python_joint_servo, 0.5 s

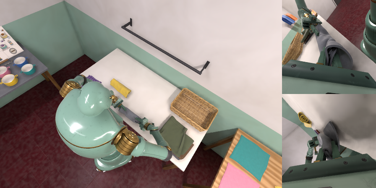R joints 38 45 -90 85 -36 39 -18, 313 -92 47, -1 91 -41, -46 -36 -81, 17. L joints 38 42 -91 87 -36 32 -13, 306 59 47, 0 -91 -41, -48 36 -80, 17. Torso joints 427. Base. Camera -58 -362 1288, 42 29 -86, 64 -76 6
right.servo_j([0.662, 0.793, -1.569, 1.484, -0.623, 0.673, -0.318])
right.gripper.move(0.017)
left.servo_j([0.662, 0.741, -1.589, 1.519, -0.624, 0.564, -0.235])
left.gripper.move(0.017)
torso.move(0.427)
base.move(0.000, 0.000, 0.000)

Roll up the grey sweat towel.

right.servo_j([0.675, 0.783, -1.591, 1.473, -0.586, 0.665, -0.206])
right.gripper.move(0.012)
left.servo_j([0.678, 0.743, -1.613, 1.513, -0.582, 0.557, -0.126])
left.gripper.move(0.012)
